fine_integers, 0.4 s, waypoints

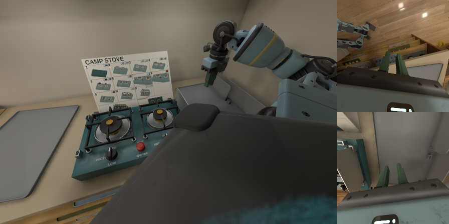R 270 -572 174, 1 2 -100, -36 -93 -2, 21. L 370 329 222, 0 0 -100, 92 38 0, 18. Base. Head -54 46. Camera 143 -65 472, 41 -56 -72, -80 -59 0
26991,-57249,17367,-30651,5785,-16,2116,36951,32851,22214,17420,26122,9,1764,0,0,0,-9346,8037

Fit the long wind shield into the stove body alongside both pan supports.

17828,-70926,15103,-30089,8629,-167,2116,36962,32861,22214,17422,26124,17,1764,6,5,-3,-9346,8036
